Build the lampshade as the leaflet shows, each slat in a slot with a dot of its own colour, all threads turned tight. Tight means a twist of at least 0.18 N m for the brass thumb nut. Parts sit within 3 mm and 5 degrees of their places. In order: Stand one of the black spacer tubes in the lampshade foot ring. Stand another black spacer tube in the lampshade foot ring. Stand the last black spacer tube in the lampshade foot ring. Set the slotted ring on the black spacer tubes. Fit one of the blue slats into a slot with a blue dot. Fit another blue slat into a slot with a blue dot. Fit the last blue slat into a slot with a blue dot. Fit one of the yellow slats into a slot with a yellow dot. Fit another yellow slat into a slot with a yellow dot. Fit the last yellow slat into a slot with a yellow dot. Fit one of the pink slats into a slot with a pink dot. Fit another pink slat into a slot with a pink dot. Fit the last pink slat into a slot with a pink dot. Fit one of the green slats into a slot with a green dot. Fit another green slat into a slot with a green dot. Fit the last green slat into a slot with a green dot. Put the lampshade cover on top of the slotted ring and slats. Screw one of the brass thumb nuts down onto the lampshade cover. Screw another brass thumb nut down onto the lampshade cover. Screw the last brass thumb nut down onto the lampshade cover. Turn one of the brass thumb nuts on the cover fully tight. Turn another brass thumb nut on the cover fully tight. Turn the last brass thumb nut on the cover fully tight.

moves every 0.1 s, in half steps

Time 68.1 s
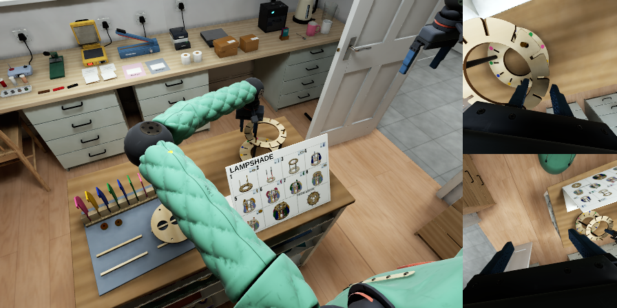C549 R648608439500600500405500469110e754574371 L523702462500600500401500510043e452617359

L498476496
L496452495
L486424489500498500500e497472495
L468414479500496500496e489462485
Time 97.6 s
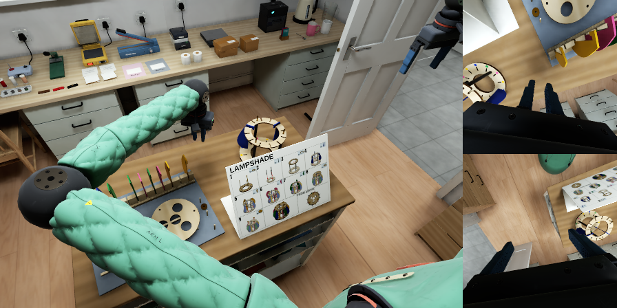C549 R648608438500600500405500469110e754574371 L470684429500600501401500517021e419607314

L379498439500474500500e466514426
L385498441498476501500e472508429
L384498439498474501500e475510432
L383498437500474500500e477516431
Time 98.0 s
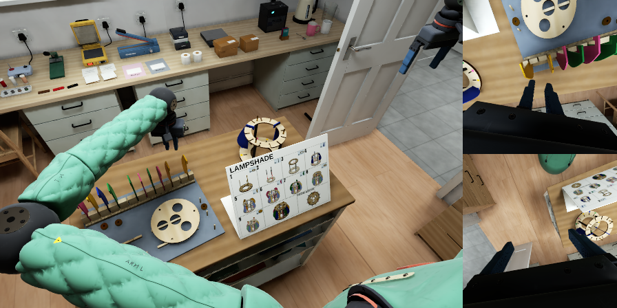C549 R648608438500600500405500469110e754574371 L446684417500600500400500498021e411609295

L386498440500474500500e481514436
L384498439500474500500e484512437
L389498441500474500500
L386496440501474502503
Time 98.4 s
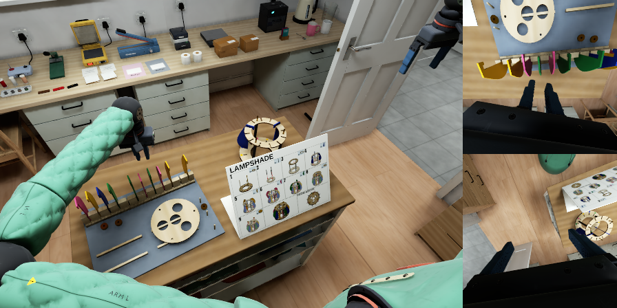C549 R648607438500600500405500469110e754574371 L422684405501600501402501480021e407612279

L386498438498474501500
L389496441498474501500e494512459
L387500442500472500500e496508462
L394504443501474502500e497510469
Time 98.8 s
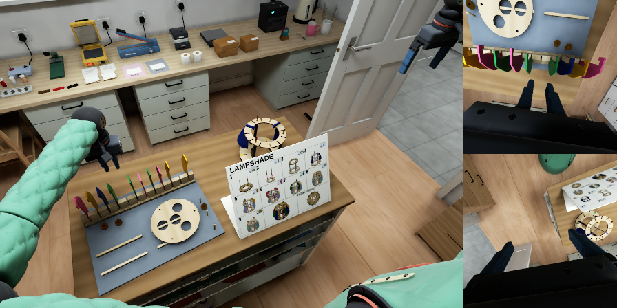C549 R647607438500600500405500469110e754574372 L398684393501600500408501461024e405615266

L415518454501480502500e498510486
L440532466501488502500
L470532483501494502500
L490524493
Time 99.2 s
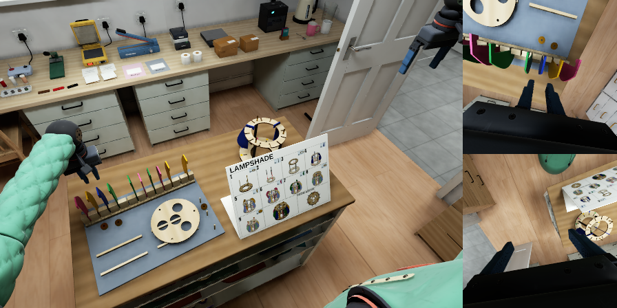C549 R647607438500600500405500469110e754574372 L384690385500600501412501452024e405617260

L502510499
hold
hold
hold
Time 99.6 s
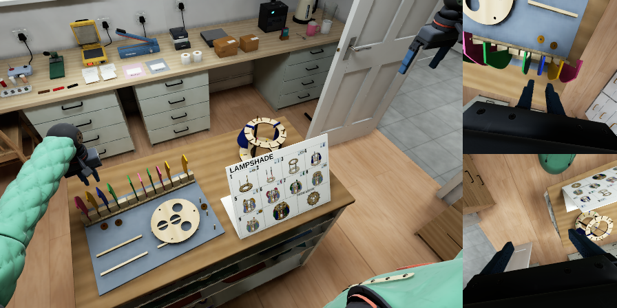C549 R647608438500600500405500469110e754574372 L384692385500600501412500452024e405618260

hold
L504496500
L505496502
L507496501
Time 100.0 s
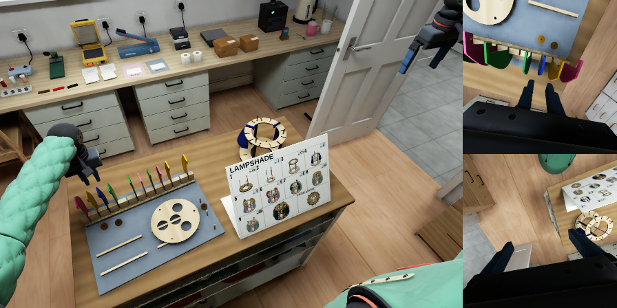C549 R647607438500600500405500469110e754574372 L384692386500600501412500452024e405618261

hold
hold
hold
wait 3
L504510498
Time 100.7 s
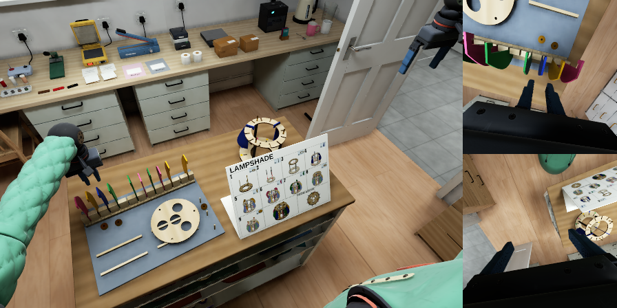C549 R647607438500600500405500469110e754574372 L385692386500600501412500452024e405618261

L504526498500500500496
L504542498
L504548498500500500492
L503554497
